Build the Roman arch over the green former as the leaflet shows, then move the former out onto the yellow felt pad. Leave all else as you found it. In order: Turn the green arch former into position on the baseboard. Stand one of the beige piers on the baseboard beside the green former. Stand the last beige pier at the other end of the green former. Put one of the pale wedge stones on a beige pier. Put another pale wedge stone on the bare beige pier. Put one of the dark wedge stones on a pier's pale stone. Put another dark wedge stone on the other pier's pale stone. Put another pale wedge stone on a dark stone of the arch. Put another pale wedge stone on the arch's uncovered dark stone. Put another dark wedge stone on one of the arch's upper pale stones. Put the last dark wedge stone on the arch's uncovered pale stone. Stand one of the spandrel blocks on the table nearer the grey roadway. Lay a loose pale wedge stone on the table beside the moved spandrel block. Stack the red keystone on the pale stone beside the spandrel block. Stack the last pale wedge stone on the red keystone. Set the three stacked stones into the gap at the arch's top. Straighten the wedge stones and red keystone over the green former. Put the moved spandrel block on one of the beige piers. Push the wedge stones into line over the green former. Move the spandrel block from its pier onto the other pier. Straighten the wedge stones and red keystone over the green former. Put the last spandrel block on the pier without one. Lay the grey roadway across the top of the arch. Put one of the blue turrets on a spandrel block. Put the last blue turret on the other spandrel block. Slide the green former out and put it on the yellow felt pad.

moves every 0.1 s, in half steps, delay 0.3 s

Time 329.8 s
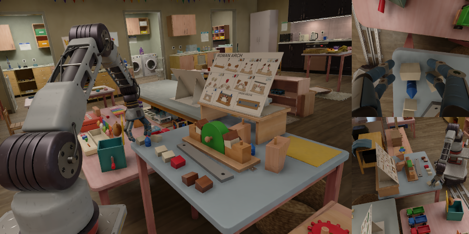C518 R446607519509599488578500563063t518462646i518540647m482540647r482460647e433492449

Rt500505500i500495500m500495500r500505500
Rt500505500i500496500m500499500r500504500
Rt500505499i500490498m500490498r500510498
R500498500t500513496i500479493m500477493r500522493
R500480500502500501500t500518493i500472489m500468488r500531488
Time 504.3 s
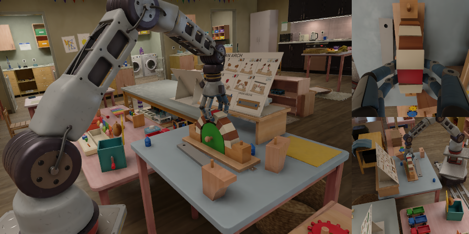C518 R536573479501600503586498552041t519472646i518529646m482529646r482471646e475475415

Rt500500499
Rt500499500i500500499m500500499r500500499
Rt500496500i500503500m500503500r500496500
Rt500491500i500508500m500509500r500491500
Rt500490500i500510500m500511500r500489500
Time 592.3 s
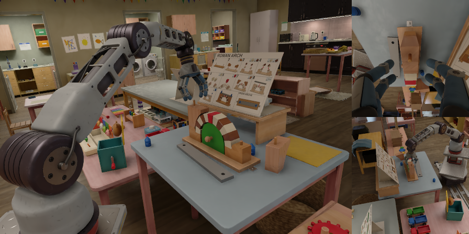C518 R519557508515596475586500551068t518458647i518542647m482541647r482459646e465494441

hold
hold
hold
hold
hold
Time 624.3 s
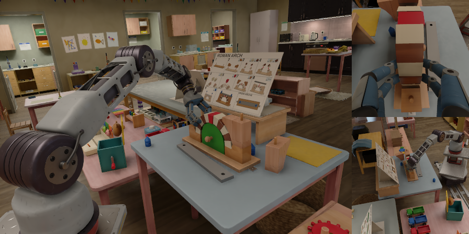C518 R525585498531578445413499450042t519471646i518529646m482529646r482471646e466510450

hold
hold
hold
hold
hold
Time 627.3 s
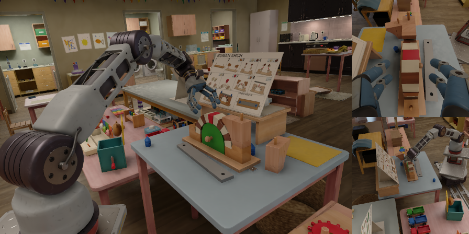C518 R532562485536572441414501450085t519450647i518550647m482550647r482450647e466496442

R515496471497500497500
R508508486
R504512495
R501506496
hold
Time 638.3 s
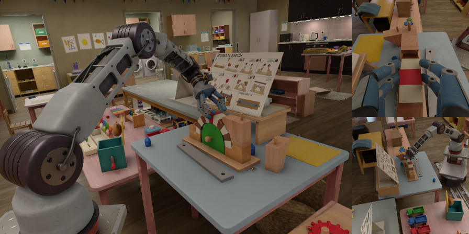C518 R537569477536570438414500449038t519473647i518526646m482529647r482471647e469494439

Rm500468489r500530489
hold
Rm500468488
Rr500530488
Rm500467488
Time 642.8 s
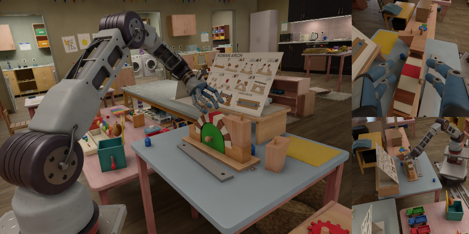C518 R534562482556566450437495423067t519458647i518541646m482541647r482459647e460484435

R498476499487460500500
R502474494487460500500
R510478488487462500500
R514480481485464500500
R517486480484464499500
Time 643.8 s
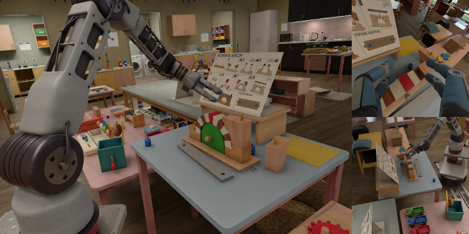C518 R539552478580558483499472404067t519458647i518541646m482541647r482459647e452466418

R522494475481464501500
R524494476481466501500
R524496476481466501500
R524494476481464501500
R523494473481464501500
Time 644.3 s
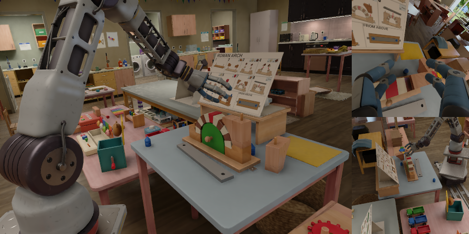C518 R544550473583556499528457414067t519458647i518541646m482541647r482459647e452460408

R525496474480464498500
R525496474480466498500
R525496474480466498500
R522494475482468499500
R524496476482468499500
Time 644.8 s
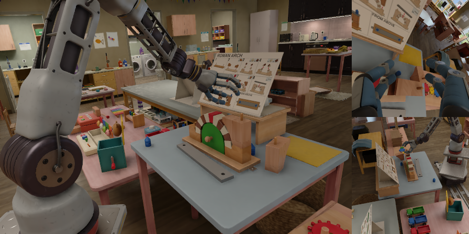C518 R551549467581557515552443436067t519458647i518541646m482541647r482459647e453456399

R524496476482468497500
R524496476480468496500
R523496478480468496500
R523494478480468496500
R524496476480468496500
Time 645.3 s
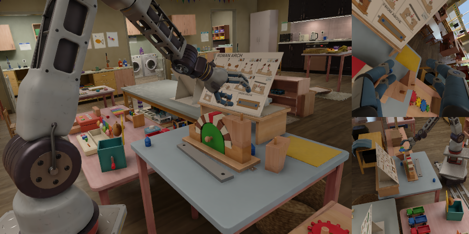C518 R557547460576559528565432468067t519458647i518541646m482541647r482459647e454454392

R522496477480470496500
R522496477480470496500
R523496478480470496500
R524498476481470494500
R523498478481470494500
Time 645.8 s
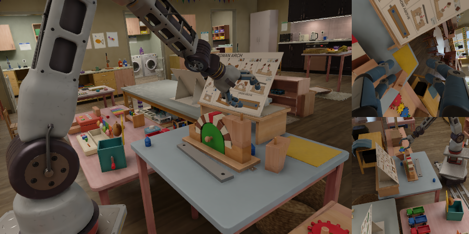C518 R563546455569562538567426499067t519458647i518541646m482541647r482459647e456454386

R523498480480468496500
R523502478480470496500
R522502477478470496500
R521504479478470496500
R523504480480470496500
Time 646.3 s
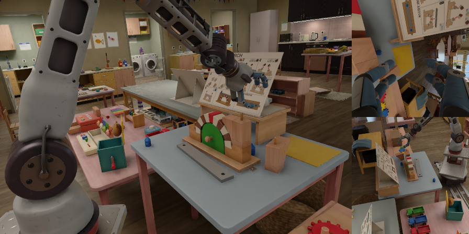C518 R568546450561566544561426527067t519458647i518541646m482541647r482459647e461454383

R522508482480470496500
R520508481480470496500
R520510481480470496500
R518510482480470496500
R517512484480470496500
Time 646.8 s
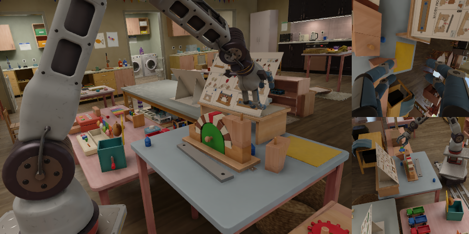C518 R573548445552572546547431555067t519458647i518541646m482541647r482459647e466456382

R517514484480470498500
R517516484479468500500
R517518486479468500500
R516520488480466498500
R514522490479466500500
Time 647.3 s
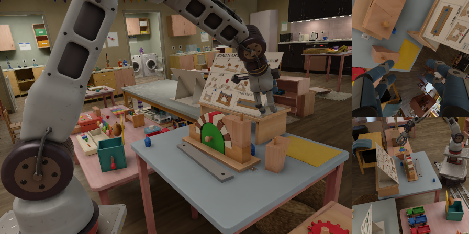C518 R578551441541579545527442577067t519458647i518541646m482541647r482459647e473460381

R514522490477466499500
R511524491477466499500
R511524493479466500500
R510526495479466502500
R507524496479466502500
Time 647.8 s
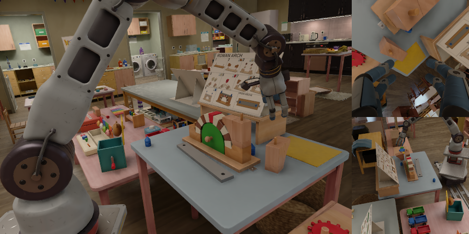C518 R581557438529587539500459591067t519458647i518541646m482541647r482459647e481465383

R505524497479466502500
R505526497478466504500
R507526498478466504500
R506526500480466504500
R504526501480466504500
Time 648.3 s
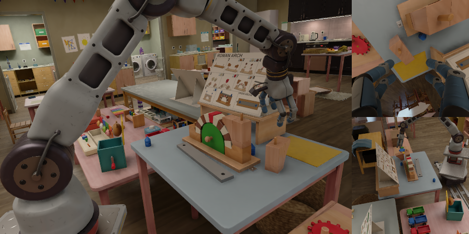C518 R582564436516594529472477593067t519458647i518541646m482541647r482459647e489472387

R502528501478466504500
R502526501477466506500
R502526501479468506500
R501524502481470507500
R499520502482474505500
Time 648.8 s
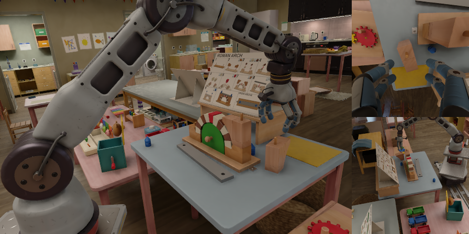C518 R583571436506599513445492583067t519458647i518541646m482541647r482459647e496481392

R501520502486482504500
R499518502493490502500
R500512500
hold
R500502500
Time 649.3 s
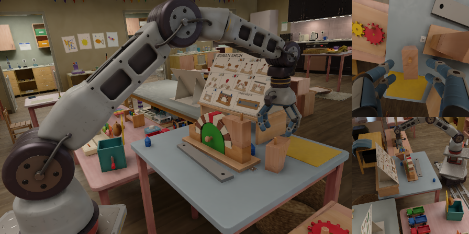C518 R583576436501600501430500572067t519458647i518541646m482541647r482459647e500488397

hold
hold
hold
hold
hold
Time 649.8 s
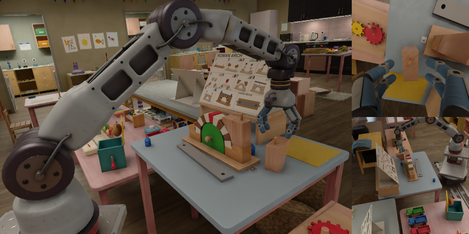C518 R583577436501600501430500571067t519458647i518541646m482541647r482459647e500488397

hold
hold
hold
hold
hold
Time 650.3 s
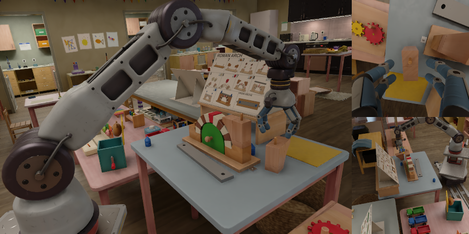C518 R583577436501600501430500571067t519458647i518541646m482541647r482459647e500488397

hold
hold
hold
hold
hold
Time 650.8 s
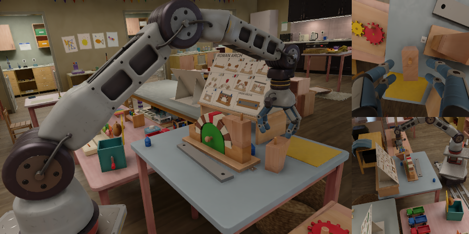C518 R583577436501600501430500571067t519458647i518541646m482541647r482459647e500488397

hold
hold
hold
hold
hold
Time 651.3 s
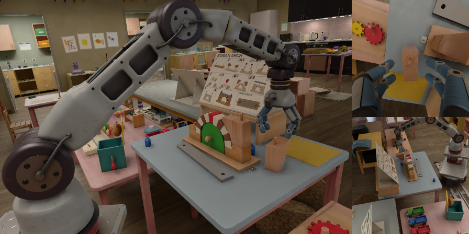C518 R583577436501600501430500571067t519458647i518541646m482541647r482459647e500488397

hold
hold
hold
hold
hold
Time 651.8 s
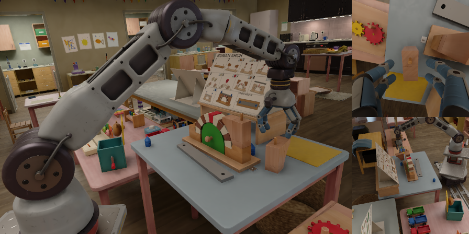C518 R583577436501600501430500571067t519458647i518541646m482541647r482459647e500488397

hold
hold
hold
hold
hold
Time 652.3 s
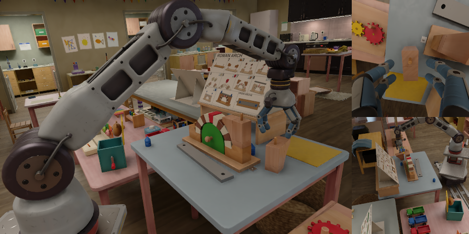C518 R583577436501600501430500571067t519458647i518541646m482541647r482459647e500488397

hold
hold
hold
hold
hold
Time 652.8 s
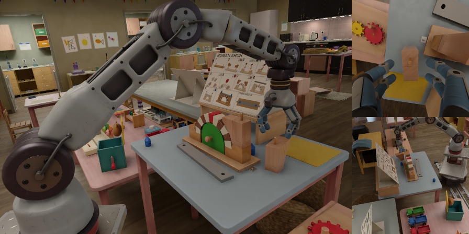C518 R583577436501600501430500571067t519458647i518541646m482541647r482459647e500488397

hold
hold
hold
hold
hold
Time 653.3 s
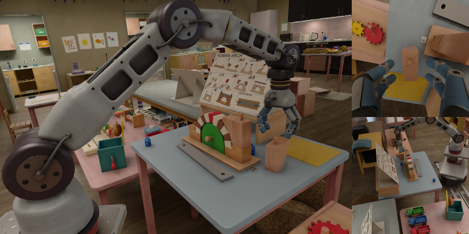C518 R583577436501600501430500571067t519458647i518541646m482541647r482459647e500488397

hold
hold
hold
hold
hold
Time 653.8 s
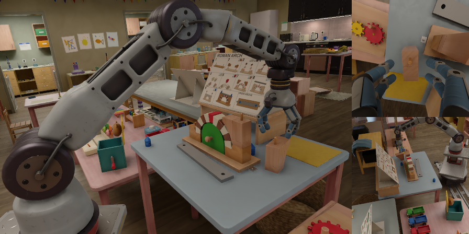C518 R583577436501600501430500571067t519458647i518541646m482541647r482459647e500488397

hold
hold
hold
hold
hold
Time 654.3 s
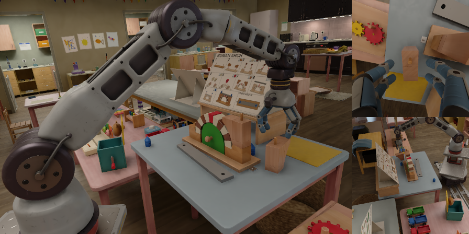C518 R583577436501600501430500571067t519458647i518541646m482541647r482459647e500488397

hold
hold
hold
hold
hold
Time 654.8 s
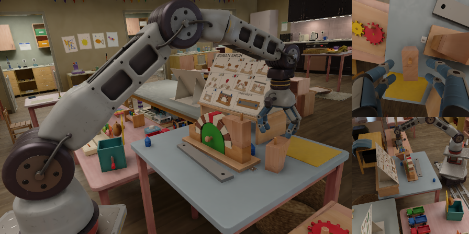C518 R583577436501600501430500571067t519458647i518541646m482541647r482459647e500488397

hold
R500522500t500501500i500499500m500499500r500501500
R500542500t500504500i500496500m500496500r500504500
R500558500499498502500t500505500i500495500m500495500r500505500
R502554501t500505500i500495500m500495500r500505500
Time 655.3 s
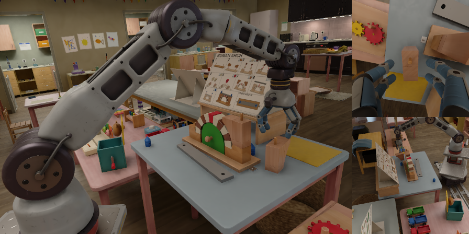C518 R583578436501600501430500571067t519459647i518541646m482541647r482459647e501488397

R502548501t500505500i500495500m500495500r500505500
R500536500t500505500i500495500m500495500r500505500
R500524500t500505500i500495500m500495500r500505500
R500516500t500505500i500495500m500495500r500505500
R500508500t500505500i500495500m500495500r500505500
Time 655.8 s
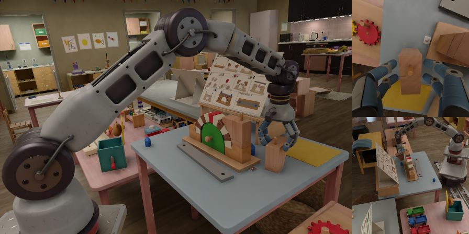C518 R583591436500600501429499571052t519466647i518534646m482534647r482466647e504493399

Rt500502500i500499500m500495500r500505500
Rt500505499i500493499m500493499r500507499
Rt500516495i500477494m500477493r500522493
Rt500527490i500463485m500463484r500536485
R500498500t500529488i500460482m500459481r500540482
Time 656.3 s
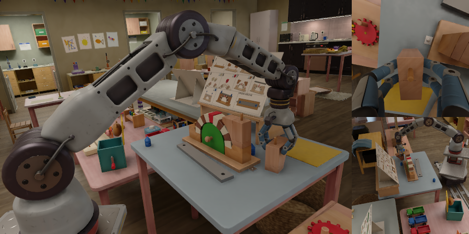C518 R583593436500600501429500571045t519470647i518531646m482530647r482470647e504494399

R500480500498504499500m500460482
R500456500500508500500
R499424502501518498500
R500402500500530500500t500528489
R500386500500536500500
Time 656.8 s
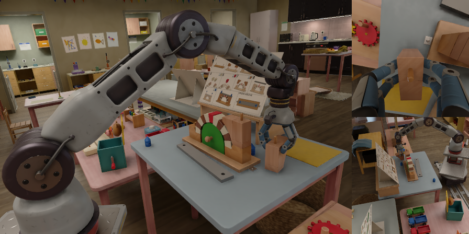C518 R583589436500600500431500573041t519472646i518529646m482529646r482472646e503493399

R500384500500538500500
R496380505500540500500
R490382512500540500500
R478390525500540500500
R465400540500540500500
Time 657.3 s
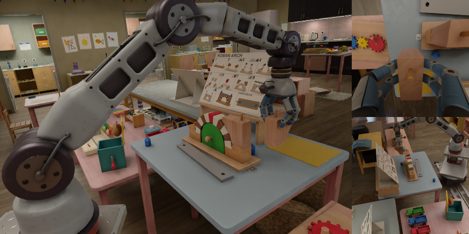C518 R583562436500600500456500590041t519472646i518529646m482529646r482472646e498485396

R451418558500540500500
R439440571500540500500
R429464581500540500500
R424484586499538502500
R423496589501538502500
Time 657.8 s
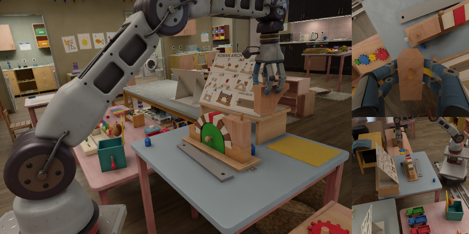C518 R571538450501600500495500600041t519472646i518529646m482529646r482472646e490479400

R423504589502540501500
R423504587500540500500
R421504587500540500500
R423506587500540500500
R423506587502540501500
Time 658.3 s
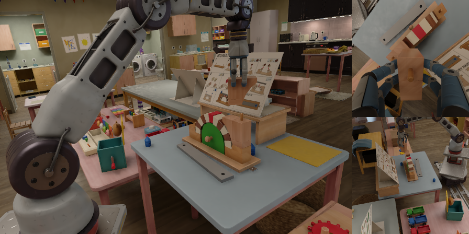C518 R553537470500600501526499597041t519472646i518529646m482529646r482472646e480475409

R425512588502540501500
R426518586500540500500
R429534583500540500500
R433550576500540500500
R446570561502538501500
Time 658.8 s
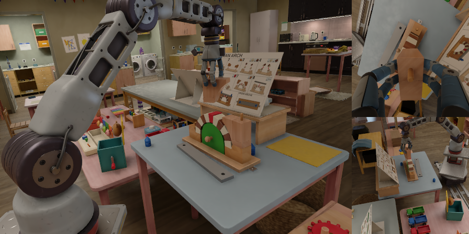C518 R533540493500600501558499581041t519472646i518529646m482529646r482472646e472477420

R459580546502536501500
R477580528500532500500
R487570517500526500500
R496550505502516501500
R498534499502508501500
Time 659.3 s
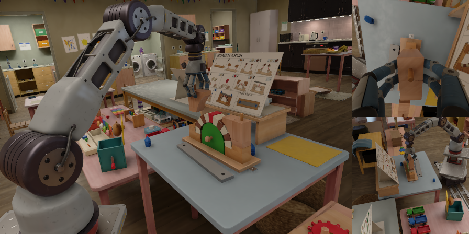C518 R520558507500600501581500558041t519472646i518529646m482529646r482472646e468482429

R501516498500504500500
R500508500
hold
hold
hold
